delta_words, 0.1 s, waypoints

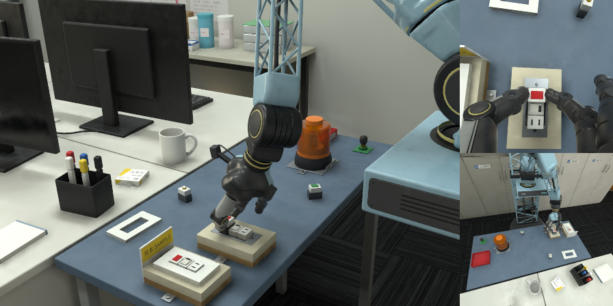R -26 612 1033, -36 89 28, 57 -3 82, 22, tips 0 -23 175, 30 99 175, 0 22 177, -30 94 177. Camera 685, -1 40 92, 100 4 0

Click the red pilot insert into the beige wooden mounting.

R down 3 close 14t500517493i500501499m500472488r500500500
